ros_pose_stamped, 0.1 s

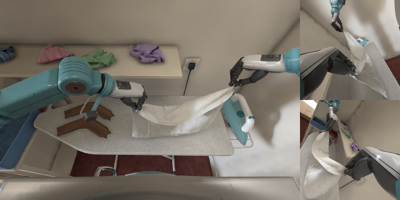R 409 -290 1245, 13 19 -97, 55 81 23, 0, tips 15 38 123, 21 49 125, 6 40 121. L 346 44 1189, 5 -13 -99, -34 93 -14, 0, tips 14 -41 126, 22 -49 125, 5 -52 125. Base. Head 0 54. Camera 90 0 1587, 58 0 -81, 0 -100 0
right_pose: {position: {x: 0.4091, y: -0.2896, z: 1.2454}, orientation: {x: 0.291, y: 0.950, z: 0.108, w: 0.035}}
right_gripper: {position: 0.0000}
right_thumb: {thumb_x: 0.0152, thumb_y: 0.0383, thumb_z: 0.1234}
right_index: {index_x: 0.0213, index_y: 0.0486, index_z: 0.1251}
right_middle: {middle_x: 0.0056, middle_y: 0.0402, middle_z: 0.1208}
left_pose: {position: {x: 0.3460, y: 0.0436, z: 1.1892}, orientation: {x: -0.176, y: 0.982, z: -0.070, w: 0.015}}
left_gripper: {position: 0.0000}
left_thumb: {thumb_x: 0.0136, thumb_y: -0.0414, thumb_z: 0.1255}
left_index: {index_x: 0.0221, index_y: -0.0492, index_z: 0.1254}
left_middle: {middle_x: 0.0047, middle_y: -0.0523, middle_z: 0.1253}
base: {forward: 0.0000, left: 0.0000, turn_left: 0.000}
head: {pan: -0.001, tilt: 0.950}

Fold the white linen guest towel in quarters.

right_pose: {position: {x: 0.3912, y: -0.2888, z: 1.2494}, orientation: {x: 0.282, y: 0.953, z: 0.108, w: 0.030}}
right_thumb: {thumb_x: 0.0190, thumb_y: 0.0654, thumb_z: 0.1098}
right_index: {index_x: 0.0184, index_y: 0.0268, index_z: 0.1135}
right_middle: {middle_x: 0.0047, middle_y: 0.0382, middle_z: 0.1191}
left_pose: {position: {x: 0.3488, y: 0.0704, z: 1.2092}, orientation: {x: -0.188, y: 0.979, z: -0.075, w: 0.018}}
left_thumb: {thumb_x: 0.0187, thumb_y: -0.0772, thumb_z: 0.1082}
left_index: {index_x: 0.0178, index_y: -0.0264, index_z: 0.1132}
left_middle: {middle_x: 0.0047, middle_y: -0.0415, middle_z: 0.1196}
base: {forward: 0.0000, left: 0.0002, turn_left: 0.000}
